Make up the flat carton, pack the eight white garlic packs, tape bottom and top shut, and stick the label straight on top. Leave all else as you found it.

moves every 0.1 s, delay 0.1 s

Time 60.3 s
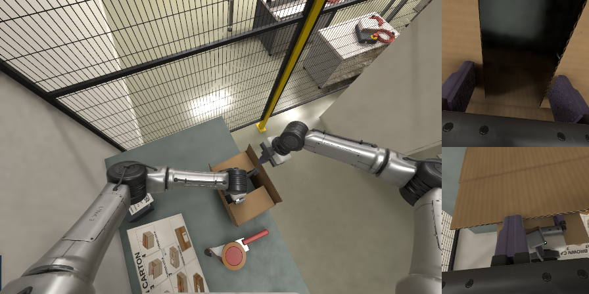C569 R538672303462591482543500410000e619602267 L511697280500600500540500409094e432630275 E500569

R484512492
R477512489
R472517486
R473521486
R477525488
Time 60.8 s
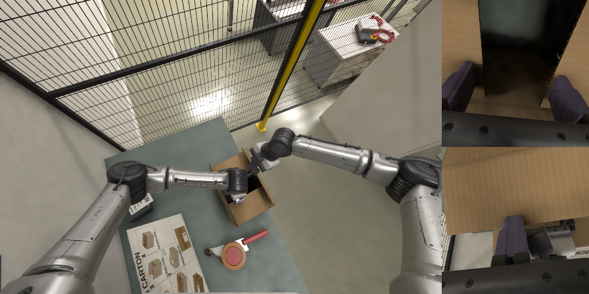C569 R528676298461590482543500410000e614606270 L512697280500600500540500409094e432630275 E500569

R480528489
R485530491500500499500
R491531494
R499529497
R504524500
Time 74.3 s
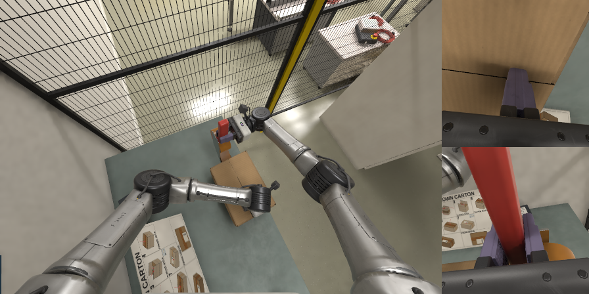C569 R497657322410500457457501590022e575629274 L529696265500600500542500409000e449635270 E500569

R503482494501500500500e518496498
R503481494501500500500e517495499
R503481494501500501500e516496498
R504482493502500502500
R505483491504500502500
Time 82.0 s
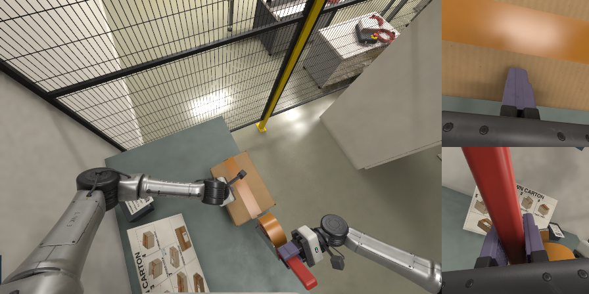C569 R545653221410501457464444575022e642606204 L508694278533593515542500409000e413630270 E500569

R512522465531484503500
R512535468533482503500
R511541473533481503500
R509542477533481503500
R507543482533480503500
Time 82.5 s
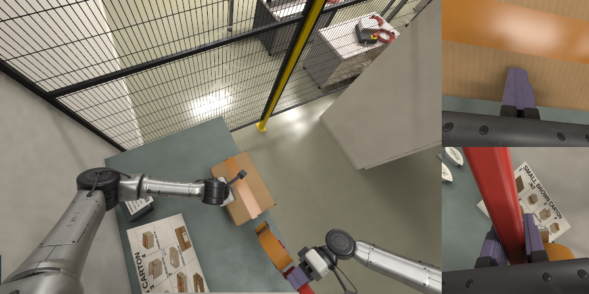C569 R551664204424524440453416526022e643602202 L508694278533593515542500409000e413630270 E500569

R505544486533479502500
R503544492532478502500e490518500
R501543497531478502500
R497542503531477501500
R494542507530476500500
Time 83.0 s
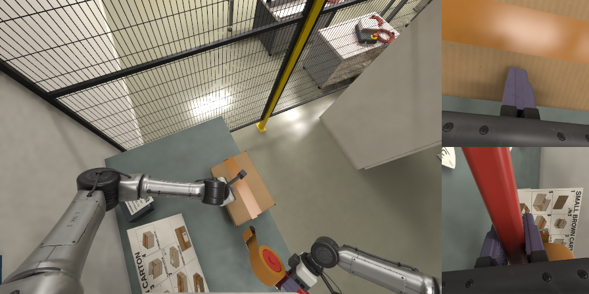C569 R553690198449561439461420453022e637615201 L508695278533593515543500409000e413630270 E500569

R490540513529475500500
R488539519529475499500
R484537524528474498500
R481534528527474497500
R477530533526474496500
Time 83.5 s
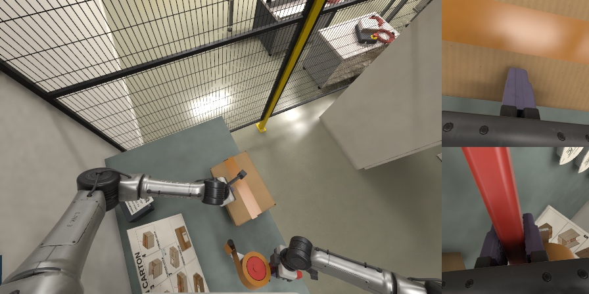C569 R548709205474587457489453412022e627628201 L508695278533593515543500410000e413630270 E500569

R475527536525474495500
R472526538524474494500
R473526537522476494500
R480530526515483496500
R490533514508491498500
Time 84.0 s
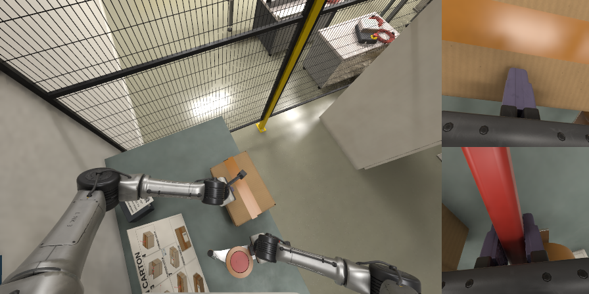C569 R534726226499600496534497406022e605646209 L508695278533593515543500409000e414630270 E500569

R497533504503497500500
R499529501
R500521499
R500514499
R500506499
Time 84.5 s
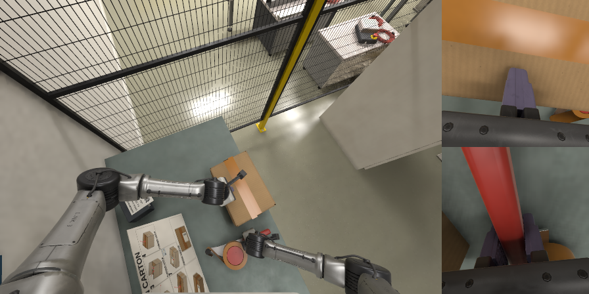C569 R532741228501600501538501408022e598650210 L508695278533593515543500409000e413630270 E500569

hold
hold
hold
R500500499499500500514 L495496497
R500499499 L489488494501500501500
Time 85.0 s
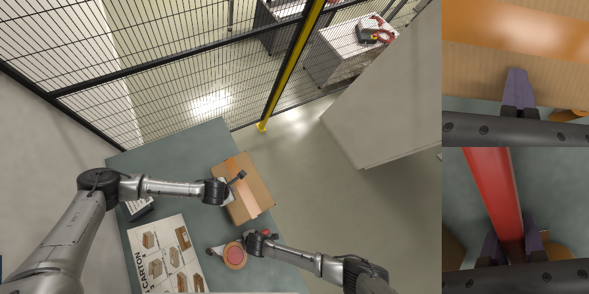C569 R532742228500600500538500408022e597650210 L507694278533593515543500409000e413630270 E500569

R500491500 L479483491504505502500
R501479501 L473484490508512504500
R506462503 L478495494513520508500
R516452505 L489504499517526511500e503488513
R533453511 L497509502519529512500e512490516
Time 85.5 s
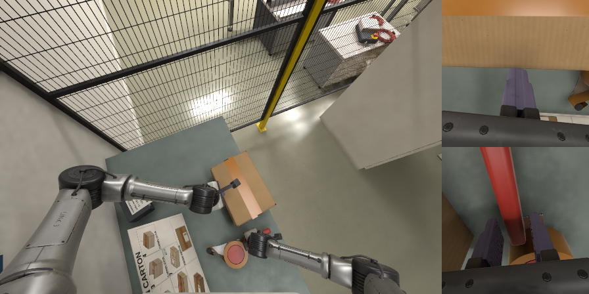C569 R535728229500600500538500408036e606646210 L497690274528593524517520403000e406624272 E500569

R545462515 L497508504520528512500e513492514
R552469519 L498506504522527513500e515494512
R556474519 L499504505523526514500
R558477518496504497500 L500501506524524515500
R557479515491509494500 L500498507525522515500
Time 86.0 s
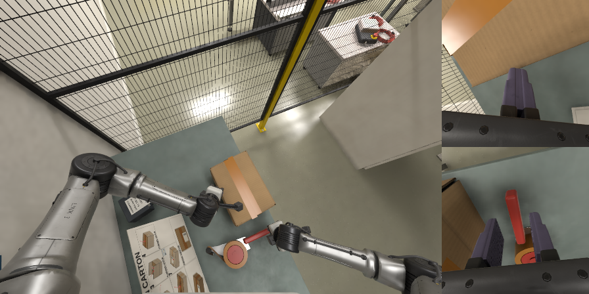C569 R558713236500600499538499408036e624631213 L496692277524586544469550419000e412621278 E500569

R548485509484516490500 L501495507526521515500
R538492502479521488500 L501493507527520515500e513506499
R527497500476524487500 L501492507528518516500e504516489
R520499500476525488500 L501492506528517517500e501520484
R513499505476527491500 L503490507528515518500e504517486
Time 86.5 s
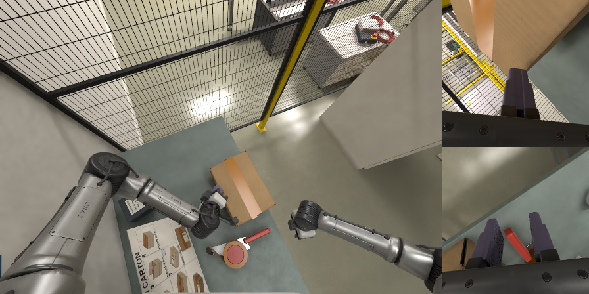C569 R579707239513593465503464407036e632621218 L497689280524564573430564467000e419623279 E500569

R508499511477528494500 L503489507529513519500e504516486
R502499518478529498500 L504488506529511520500e502518483
R497498523479530501500 L503488506529509521500e500519481
R492497529481531504500 L503487506529508522500e498518480
R488497533482532506500 L503487506529508522500e497516481
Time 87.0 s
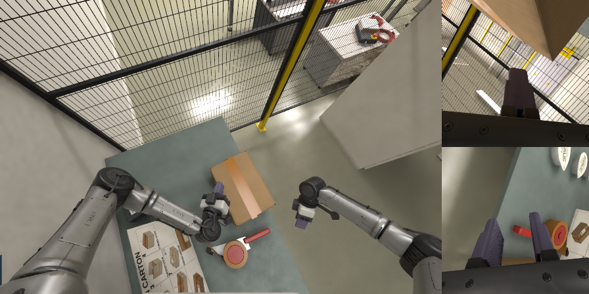C569 R581707248489570430459432439036e626626225 L498683284524529592409539512000e420632271 E500569

R483495537483532508500 L503489504528508523500e496514482
R479493540485531511500 L503490502528507524500e497511486
R474490544487529513500 L503492501527507525500e497508489
R470488546489528516500 L502493500525507526500e498502496
R463485549491525520500 L501496499524506527500e496501497
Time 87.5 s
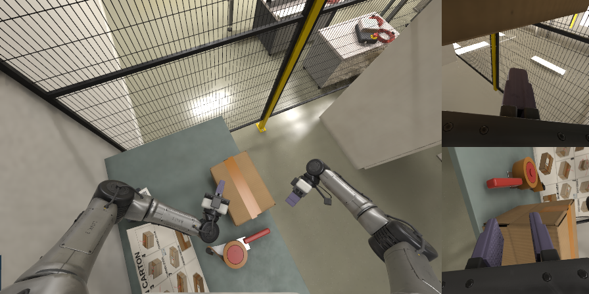C569 R569702271434540436455411491036e612636236 L500677285534492594407480532000e418639262 E500569

R460481549494521523500 L501498498524506528500e497498501
R456478546499515525500 L501501496523507529500
R458476540502511524500 L500502495522508529500e490495503
R466481530503507520500 L499506492521510528500e483497497
R478487519502504513500 L497510488520513528500e479496495
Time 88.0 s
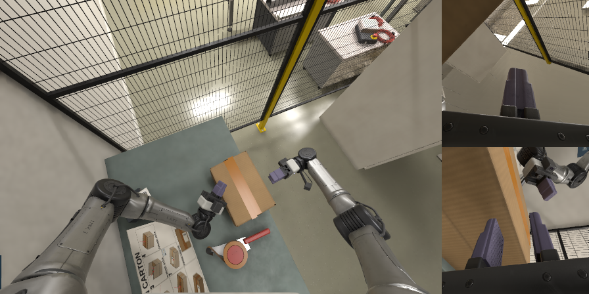C569 R550692292411507455491400501036e597641245 L501677283552478583432431524000e416637263 E500569

R490494509501502507500 L496513486518515528500e477493497
R497498504 L495516485517517528500e476491497
L494519483516519527500e476489499
L493520483515520526500e477489498
L493518486512517522500e482490500
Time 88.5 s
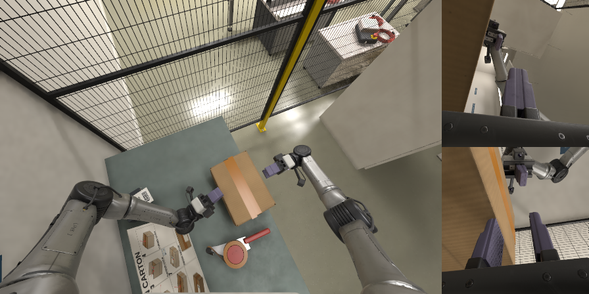C569 R546690295410499457501400500036e591642249 L498687275584491553485401507000e402633261 E500569

L495513489509512516500e487492500
L498507494504506509500
L500502498501502503500
hold
hold
R500502500 L500502500
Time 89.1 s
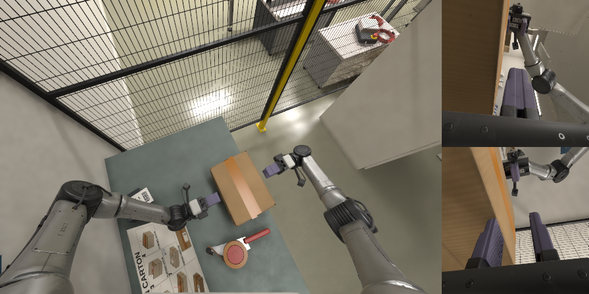C569 R546690295410500457500400500036e591642249 L496690272590500543500400500000e399631261 E500569

R500507500e501507500 L500507500e500507500
R500515500e502516499 L500515500e499516500
R500523499e501522500 L500523500e500523500
R500528500e496522503 L500527500e502525499
R500527501e496522503 L500527500e502524499
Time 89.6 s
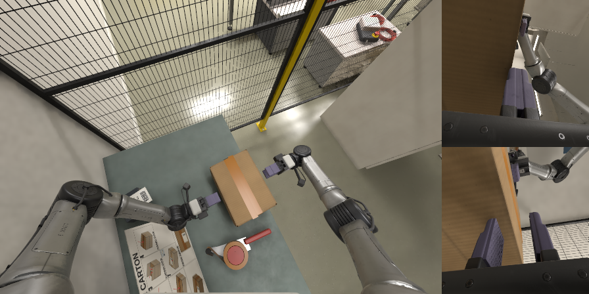C569 R546691295410500457500400500036e591643250 L496691272590500543500400500000e399633261 E500569

R499524500e498523501 L500524500e501523499
R500522499e500522499 L500522500e500522500
R500521500e501522499 L500521500e500521500
R500521500e501522499 L500521500e500522500
R500521500e501522499 L500520500e499521500
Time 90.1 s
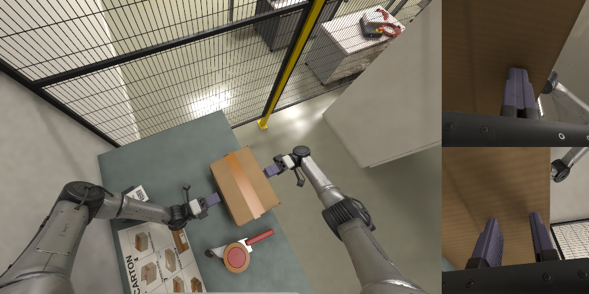C569 R546691295410500457500400500036e590643250 L496692272590500543500400500000e400633261 E500569

R500517500e505522496 L500516500e497519501
R500508500e506514496 L500508500e497511501
Re503505497
hold
hold
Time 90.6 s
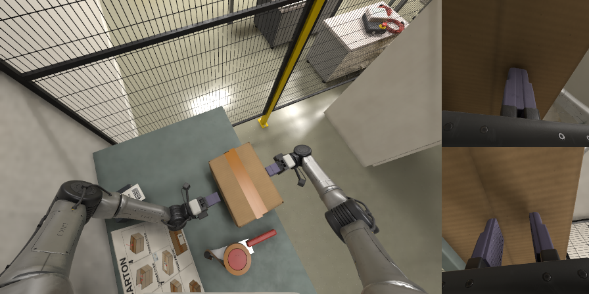C569 R546690295410500457500400500036e592642249 L496690272590500543500400500000e399631261 E500569

hold
R500500500500500500464
hold
hold
hold
hold
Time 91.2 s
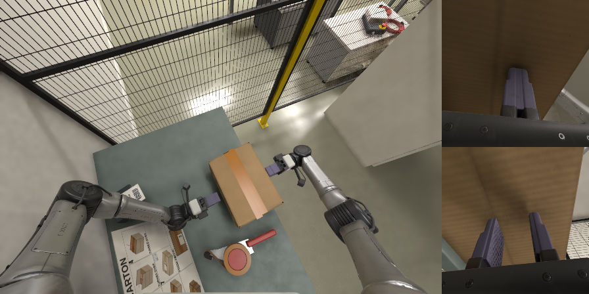C569 R546690295410500457500400500031e592642249 L496690272590500543500400500000e399631261 E500569

hold
hold
hold
hold
R498501500 L504501502500501500500
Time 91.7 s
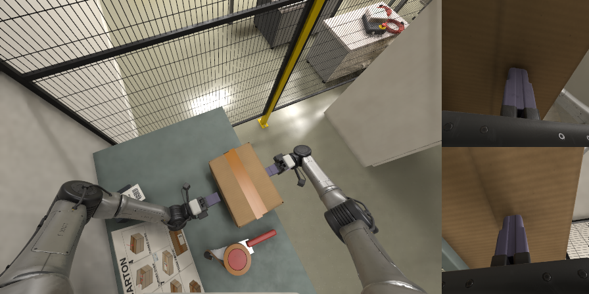C569 R546690295410500457500400500000e592642249 L496690272590500543500400500000e399631261 E500569

R496502499500501499500 L509502505
R494502498 L511501506500501500500
R494501496 L509501505
R493500496 L506500504
R493500497 L504500503
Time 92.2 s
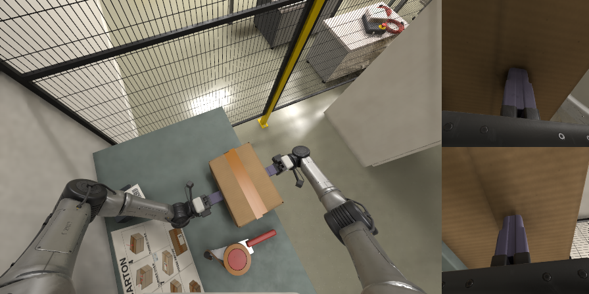C569 R544690295409500458499400500000e591643247 L500690274591500542500400500000e402632262 E500569

L503500501
hold
hold
R497491499495500498500 L503490501495500497500
R497480498488500495500 L503480501488500494500
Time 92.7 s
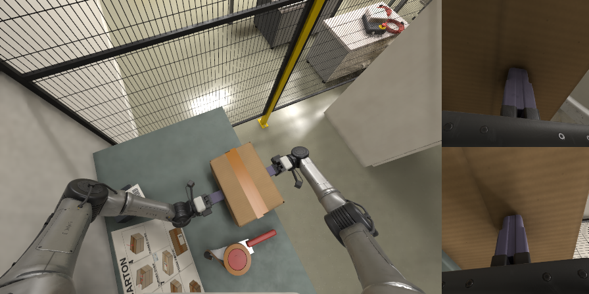C569 R543690294409501458499400501000e592643247 L501690274591500542500400501000e402632262 E500569

R497469499480500491500 L503469502480501491500
R497465499474500488500 L503464502474501488500
R497469499470500487500 L503467502471501486500e490484509
R498477498469500487500 L503475501470500485500e494487509
R497484498469501487500 L503482501470500486500
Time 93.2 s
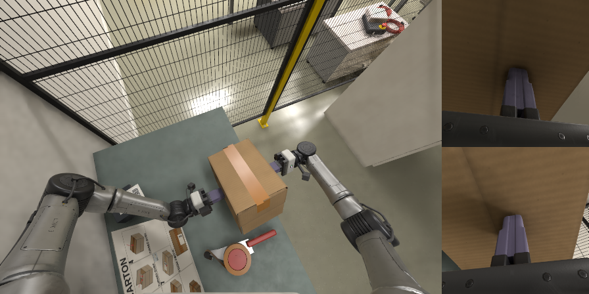C569 R543676294409501458481411541000e601641242 L501676274591500541482410541000e396625265 E500569

R497488498470501487500e513492500 L503488501470501486500
R497493498469500487500 L503492502470501485500
R498497499469500487500 L503496502469500485500
R497499498469500487500 L503498502469500486500
R497500497469500486500 L502499501469501486500e503498504
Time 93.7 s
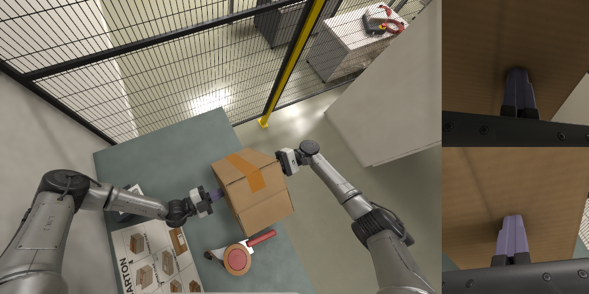C569 R543671294409500459464451580000e607637242 L501672274591500541464451580000e394622267 E500569

R497500498469500487500 L503499502470500486500
R497500499469500487500 L503500502470500486500
R497502498469500487500 L503502501469500486500e505500504
R497504498469500487500 L503504501469501487500
R497506499469501487500 L503506502470501487500
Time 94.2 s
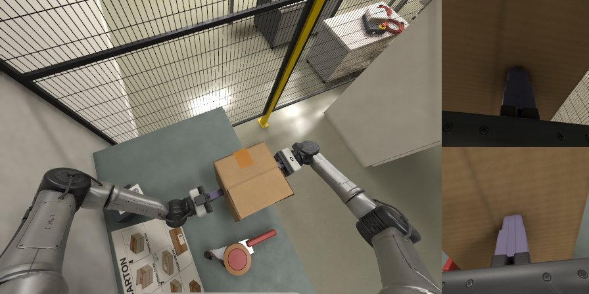C569 R543672293409500460460509591000e610634243 L501672274591500540460510591000e395622268 E500569

R497507498469500487500 L503508502470500487500
R497510498469500487500 L503510501469500486500
R497512498469500487500e497498507 L503512501469501486500e504508494
R496514499469501488500e496499508 L502513501469501487500e504509494
R496515498469501488500e494501507 L502515501469500487500e507508497
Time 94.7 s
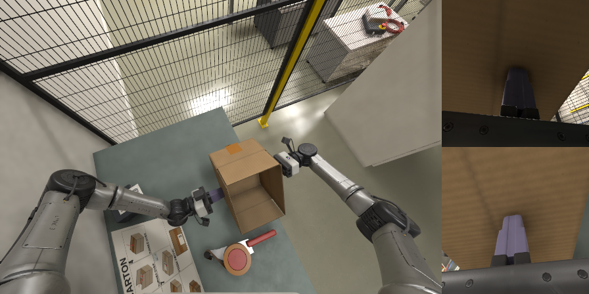C569 R544678293408500461471568567000e609633247 L501678275592500539471568567000e397625266 E500569

R497518498469500487500 L503518501469500487500
R497521499469500487500 L504521501469501487500
R497526499469500487500 L503525502469501487500e514513496
R496530499470501488500 L503529501470500487500e514517491
R496531498473501489500e470513507 L503531501474500489500
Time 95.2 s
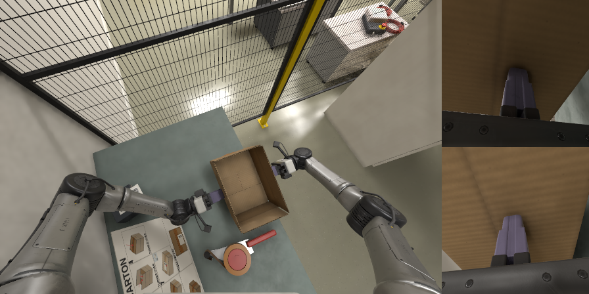C569 R544688293408500461489596525000e604634250 L501688275592500539489596525000e401628266 E500569

R497528498478500491500e467513507 L503528501479500491500
R496522498487500495500e471509508 L503522501487500495500
R496515499495500498500e480506507 L503514501495500498500
R496508499 L503507501
hold
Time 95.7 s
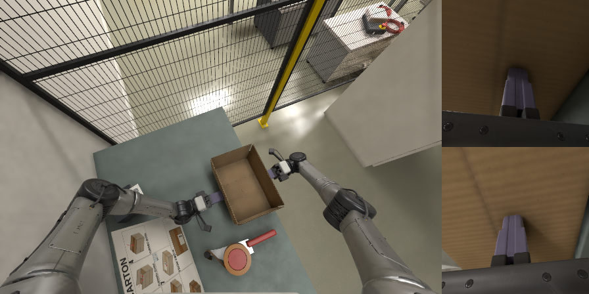C569 R544700293408500461500600500000e589639255 L501700275592499538500600500000e409635263 E500569

R496501499
L503501501
R497501499 L502500501
R500500501 L498498499
R504499502 L495496497e490500494
R507497504 L494497498
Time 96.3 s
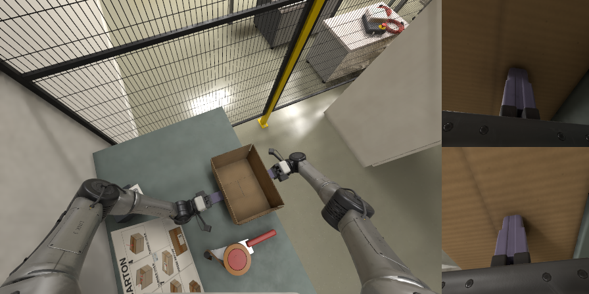C569 R544699293408500461500600500000e589639255 L500699275592500539500600500000e408635263 E500569

R509497504
R507498503 L500499500
hold
hold
hold
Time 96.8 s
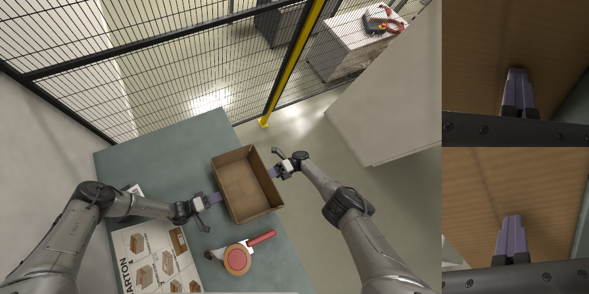C569 R547699294408500462500600500000e589639257 L499699274592500539500600500000e406635261 E500569

R500499500
R500496500e501496500 L500496500e500496500
R500490500e500489500 L500490500e500490500
R500482500e501482500 L500482501e500482500
R500475500e506478497 L500476501e498478500
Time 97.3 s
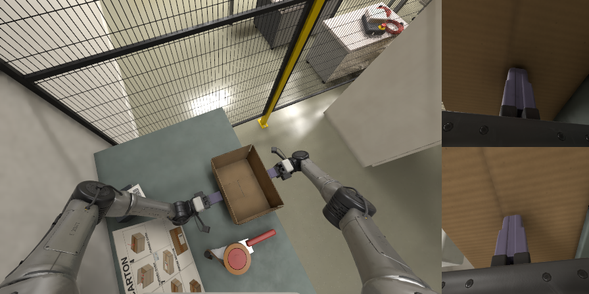C569 R547698294408500462500600500000e590638256 L499698274592500539500600500000e406634261 E500569

R500472500e509476496 L500472500e496475501
R500475500e505477498 L500475500e498477501
R500479500e501478500 L500479500e500479500
R500480500e499479500 L500480500e501480500
R500480500e499480500 L500480499e501480500
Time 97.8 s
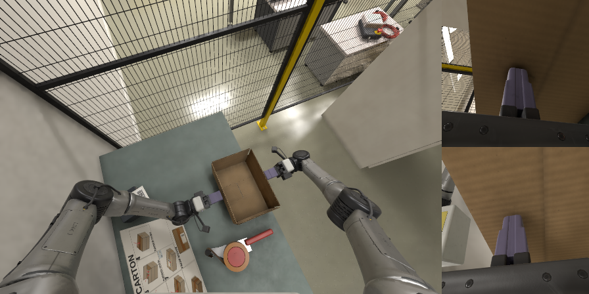C569 R547697294408500462500600500000e592639255 L499697274592500539500600500000e405635262 E500569

R500479500e500479499 L500479500e500479500
R500479500e500479500 L500479500e500479500
R500479500e500479500 L500479500e500479500
R500480500e498479500 L500480500e501480500
R500483500e492480503 L500484500e503481499
